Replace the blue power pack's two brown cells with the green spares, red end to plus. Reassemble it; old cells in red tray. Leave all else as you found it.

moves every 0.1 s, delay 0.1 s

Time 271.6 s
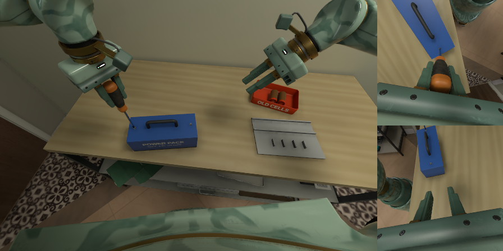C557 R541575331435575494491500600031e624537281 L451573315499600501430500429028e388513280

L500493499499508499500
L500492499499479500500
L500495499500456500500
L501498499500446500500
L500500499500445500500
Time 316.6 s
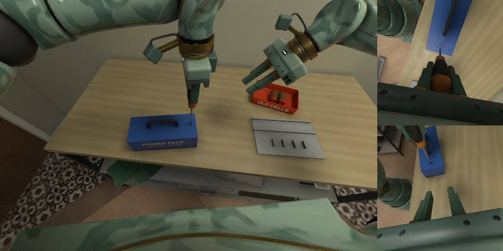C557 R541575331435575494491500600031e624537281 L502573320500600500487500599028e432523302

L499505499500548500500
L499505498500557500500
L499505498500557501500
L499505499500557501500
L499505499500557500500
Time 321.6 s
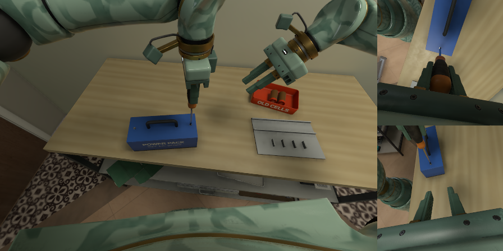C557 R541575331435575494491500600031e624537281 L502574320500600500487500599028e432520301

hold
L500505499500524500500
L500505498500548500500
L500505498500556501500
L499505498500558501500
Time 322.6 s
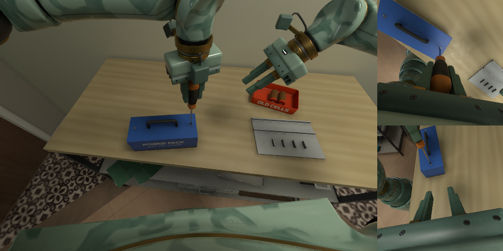C557 R541575331435575494491500600031e624537281 L501574319501600500599500517028e431513300

L498505500500557500500
L498505500500556500500
L498505501500557500500
L499505501500557500500
L499505501500557500500
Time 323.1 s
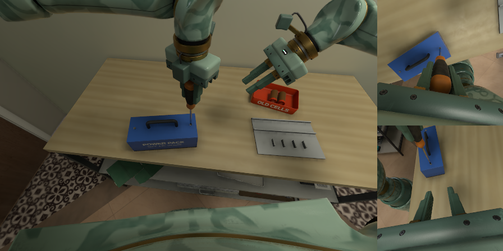C557 R541575331435575494491500600031e624537281 L500574319500600499562500422028e431510299

L499505501500557500500
L500505501500557500500
L500505502499558500500
L500505502499558500500
L500505501499557500500
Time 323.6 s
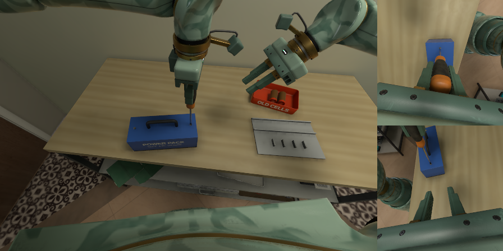C557 R541575331435575494491500600031e624537281 L500574319499600500472500404028e432508298

L501505501500557500500
L501505501499557500500
L501504501499554500500
L500498500500533500500
L500492499500509500500
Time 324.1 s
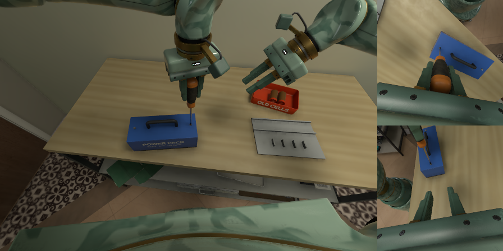C557 R541575331435575494491500600031e624537281 L501574320499600500403499476028e433506297

L499491499500479500500
L499495498500456500500
L499498498500447499500
L499500498500445499500
L499500498500443500500
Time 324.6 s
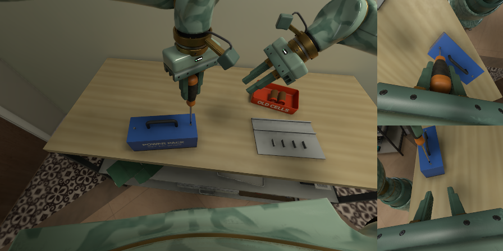C557 R541575331435575494491500600031e624537281 L500571320500600500423499437028e432505297

L500499498500444500500e497506502
L500499498501445500500
L500500498501445500500
L500500498500444500500
L501499498500444499500
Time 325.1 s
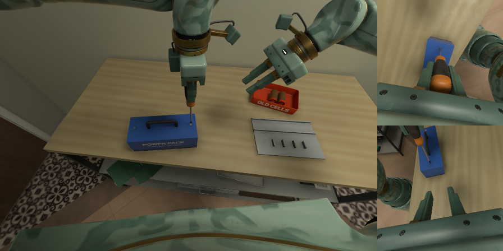C557 R541575331435575494491500600031e624537281 L500572319500600500520500402028e431507298

L502499499500443499500
L501499499500445500500
L501500499500444500500
L502500499500445500500
L502499499500445500500
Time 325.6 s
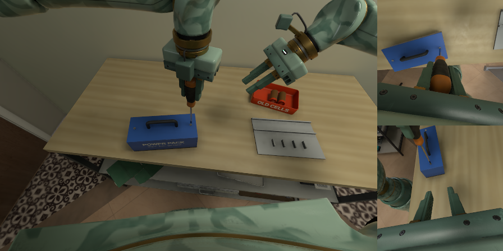C557 R541575331435575494491500600031e624537281 L501572319501600500595499470028e431510298

L501499500500444500500
L501499501500444500500
L501499501500444500500
L501499501500444500500
L501500500500444500500e501511503
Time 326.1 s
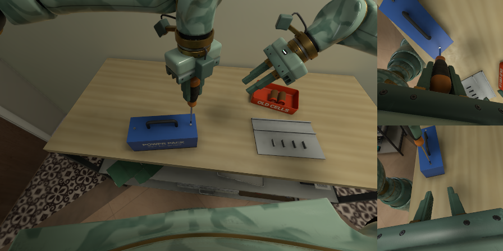C557 R541575331435575494491500600031e624537281 L502571319500600500572500569028e432513299

L500500500500444500500
L499501501501448500500
L499507501500468500500
L500512500
L500508499
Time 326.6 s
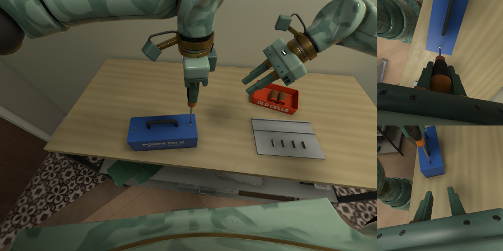C557 R541575331435575494491500600031e624537281 L502573320500600500489500599028e432518301

L500505499
L500505500500500500500
hold
hold
L500505499500525500500
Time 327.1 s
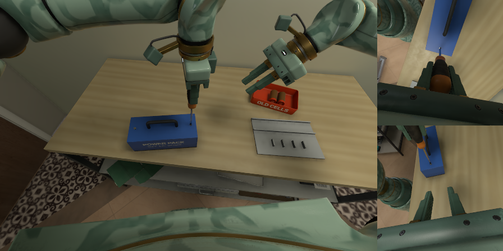C557 R541575332435575494491500600031e624537281 L502574320500600500487500599028e432519301

L500505498500548500500
L499505498500556500500
L499505498500557500500
L499505499500558500500
L499505499500557500500
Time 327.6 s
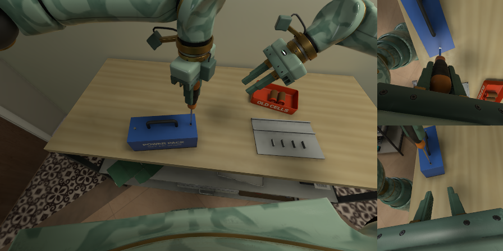C557 R541575332435575494491500600031e624537281 L502574319500600500560500580028e431516300

L499505499500557500500
L499505499500558500500
L498505500500557500500
L498505500500557500500
L498505500500557500500
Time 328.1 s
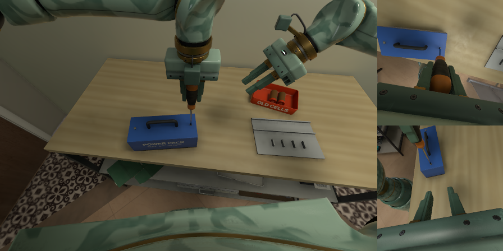C557 R541575332435575494491500600031e624537281 L501574319500600500599500485028e431512299

L499505500500556500500
L499505501500557500500
L499505501500557500500
L499505501500557500500
L499505502500557500500
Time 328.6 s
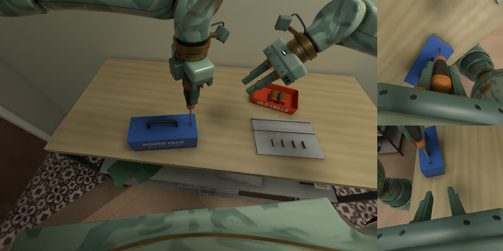C557 R541575332435575494491500600031e624537281 L500574319500600500524500403028e432508298

L500505502499557500500
L500505502499557500500
L501505501500557500500
L501505501500557500500
L501505501499557500500
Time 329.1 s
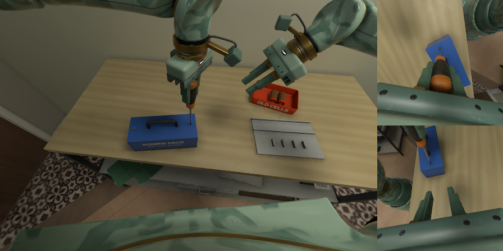C557 R541575332435575494491500600031e624537281 L500574320499600500426499432028e433506298

L501504501499553500500
L500498500500533500500
L500492499500509500500
L499491499500479500500
L499495498500455500500
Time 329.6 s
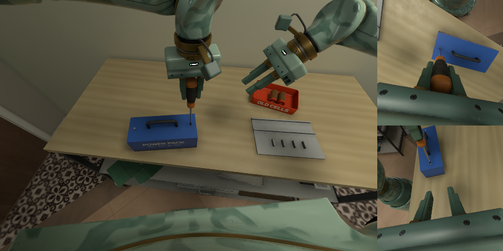C557 R541575331435575494491500600031e624537280 L501573320499600500401499485028e433505297

L499498498500446499500
L499500499501445499500
L499500498500445500500
L500499497500444500500
L500499498500444500500e496507502
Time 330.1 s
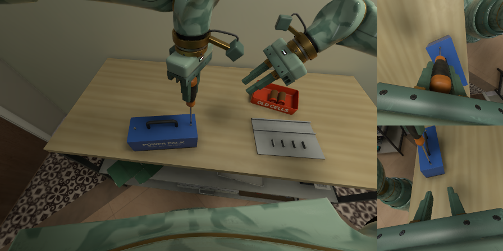C557 R541575331435575494491500600031e624537281 L500572319500600499467499406028e432505297

L500499498500444500500
L500499498500445500500
L501499498501444500500
L501500498501445500500
L501500499500444500500
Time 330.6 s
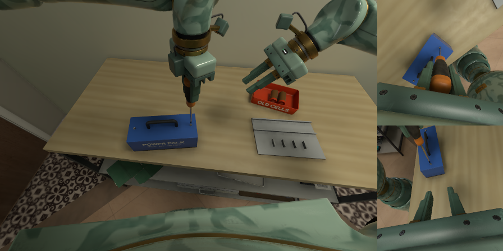C557 R541574331435575494491500600031e624537280 L500571319500600500558500419028e431507298

L502500500500444500500
L502499499500445500500
L502499499500444500500
L501499500501443500500
L501500501501444500500
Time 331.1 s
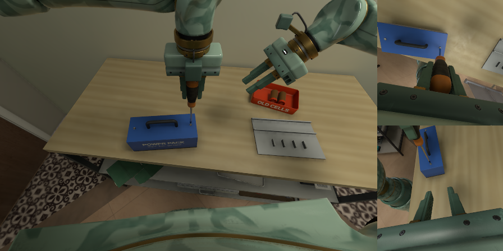C557 R541575331435575494491500600031e624537281 L501571319500600500597500522028e432510299

L501500500500444499500
L501499500500445499500
L500499501500444500500
L500499501500444500500
L500501501500449500500
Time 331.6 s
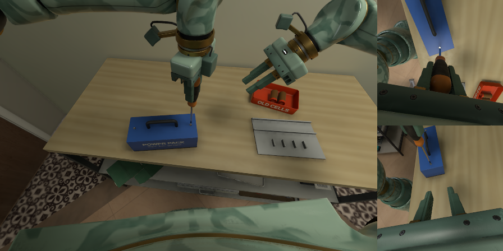C557 R541575331435575494491500600031e624537281 L502571319500600500536500593028e432513299

L500507500500467500500
L500512500
L500508500
L499505499
hold
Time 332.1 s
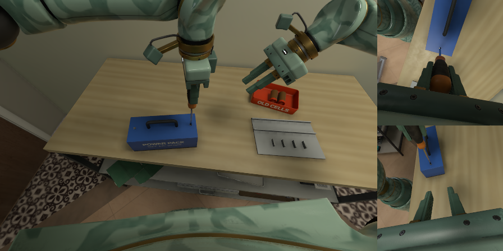C557 R541575331435575494491500600031e624537281 L502574320500600500487500599028e432516300

hold
L500505499500525500500
L500505499500550500500
L500505498500558501500
L499505498500560501500
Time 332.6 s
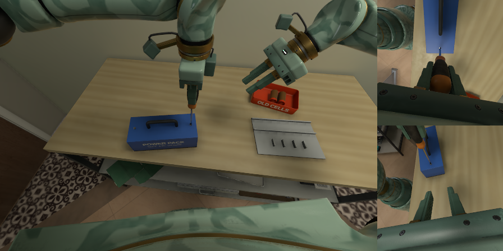C557 R541575331435575494491500600031e624537281 L502574319500600500534500594028e432513300

L499505499500560500500
L498505499500560500500
L498505499500560500500
L498505500500560500500
L498505500500560500500
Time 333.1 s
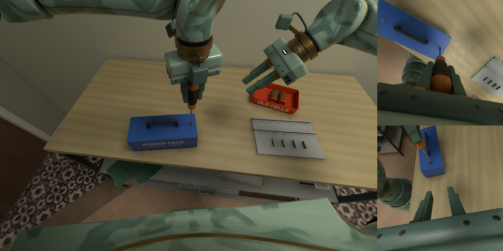C557 R541575331435575494491500600031e624537281 L501574319500600500598499521028e432511299

L498505500500559500500
L499505500500553500500
L499505501500545500500
L499505501500542500500
L499505501500542500500
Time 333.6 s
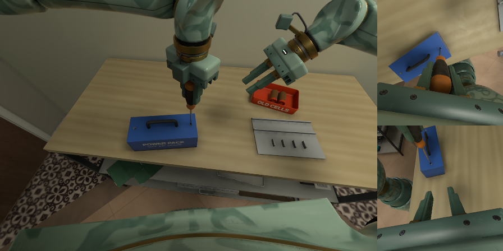C557 R541575331435575494491500600031e624537281 L500574319500600499564500423028e432508298

L499505501500541500500
L499505501500541500500
L499505501500542500500
L500505501500542500500
L500505501500541500500
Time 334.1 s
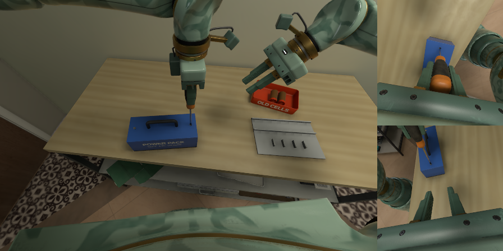C557 R541575331435575494491500600031e624537281 L500574319500600500493500400028e432506298

L500505501499541500500
L500505501499541500500
L500505501499542500500
L500505501500542499500
L500505500500541499500
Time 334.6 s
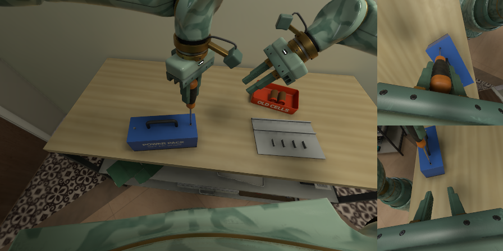C557 R541575331435575494491500600031e624537281 L500574320499600500430499428028e433506297

L501505501499541500500
L501505501499538500500
L500505500500524500500
L500505499
hold
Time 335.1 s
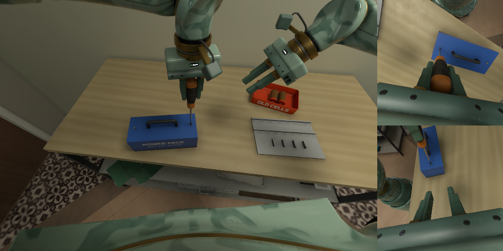C557 R541575331435575494491500600031e624537281 L501574320499600500401499486028e433505297

hold
L500497500499496500500
L499491500500489500500
L499491499500475500500
L499496497500462499500
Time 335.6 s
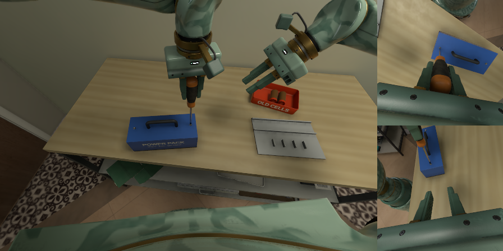C557 R541575331435575494491500600031e624537280 L501572320499600500402499479028e433504296

L499499498500452499500
L499500499500447500500
L499499498500444500500
L500499497500444500500
L500499498501445500500
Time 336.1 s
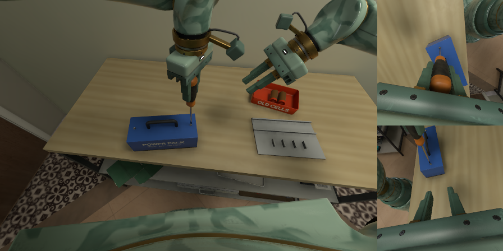C557 R541575331435575494491500600031e624537280 L500572319500600499457499410028e432504296

L500500498501444500500
L501500498500444500500
L501499498500444500500
L501499499500444500500
L501500499500445499500e498508503
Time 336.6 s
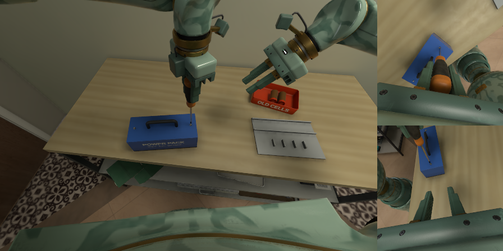C557 R541575331435575494491500600031e624537280 L501571318500600500567500426028e432506297

L501500499501444500500
L501499499501444500500
L502499499500445500500
L502499500500444500500
L501499501500444500500
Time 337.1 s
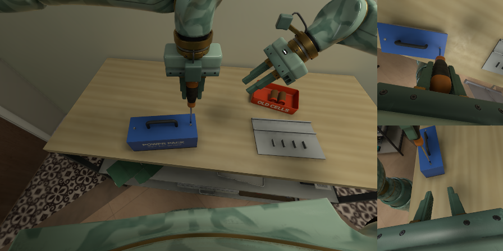C557 R541575331435575494491500600031e624537281 L501572318500600500599500512028e432508298

L501500501500444499500
L501500501500443499500
L500499500500445500500
L500499501500445500500
L500501501500447500500
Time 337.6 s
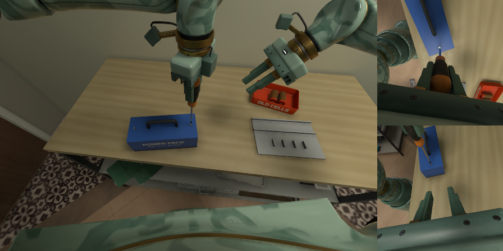C557 R541575331435575494491500600031e624537280 L502572319500600500537500593028e432511299

L500507500500468500500
L500511499500489500500
L500508499
hold
L499505500
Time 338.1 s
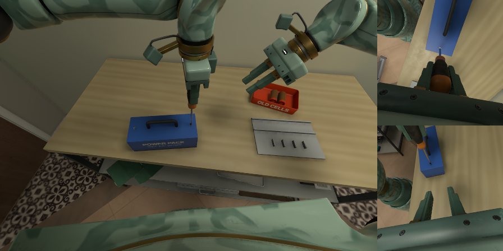C557 R541575331435575494491500600031e624537281 L502574320500600500487500599028e432514300

hold
L499505500500503500500
L500505499500518500500
L500505499500534501500
L500505499500540501500
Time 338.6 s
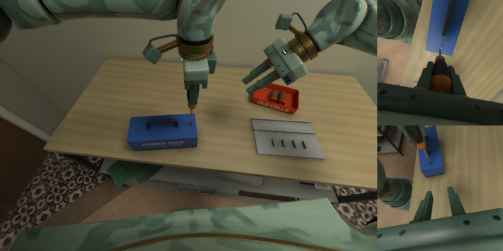C557 R541575331435575494491500600031e624537281 L502574320500600500498500600028e432513300

L499505499500542500500
L499505499500542500500
L499505499500542500500
L499505499500543500500
L499505499500542500500
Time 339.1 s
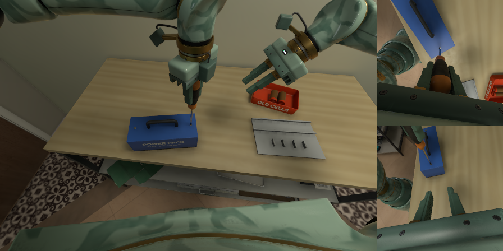C557 R541575331435575494491500600031e624537281 L502574319500600500569500573028e433511299

L498505499500542500500
L498505500500542500500
L499505500500543500500
L499505500500541500500
L499505500500532500500
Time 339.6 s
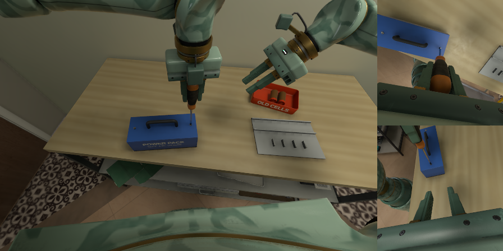C557 R541575331435575494491500600031e624537281 L501574318500600500600500497028e432509298

L500500500500487500500
hold
hold
hold
L500500500
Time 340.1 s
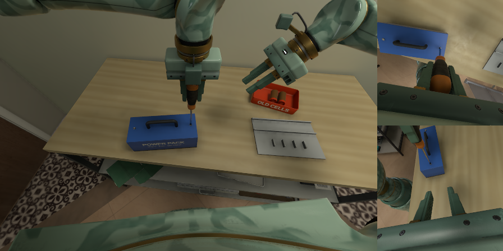C557 R541575331435575494491500600031e624537280 L501574318500600499600500501028e432509298

L500497500500501500500
L500490500500502500500
L501486500501502498500
L502487501501500495500
L504495505501499488500
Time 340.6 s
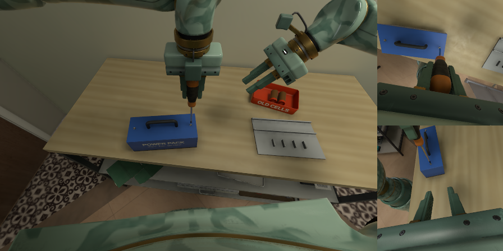C557 R541575331435575494491500600031e624537280 L501571319501600500600499499028e432507297

L507508510501498479500
L510517513501497473500
L511520514501496470500
L510519514501496470500
L509516512501497473500
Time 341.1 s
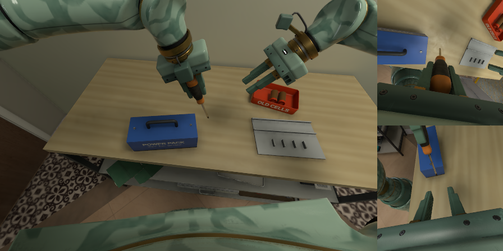C557 R541575331435575494491500600031e625537280 L506576325545589504589455504028e412530298

R496500499 L508513510501497477500
R488500499 L506509507501498484500
R483500498 L503505504500499490500
R482500498 L501502502
R487499499 L500500500
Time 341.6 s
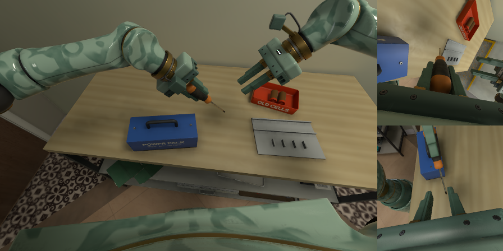C557 R535575331435576494490500600031e622537284 L509582330570571507571429507028e405545294

R494499499
hold
hold
hold
R494508500501500501500
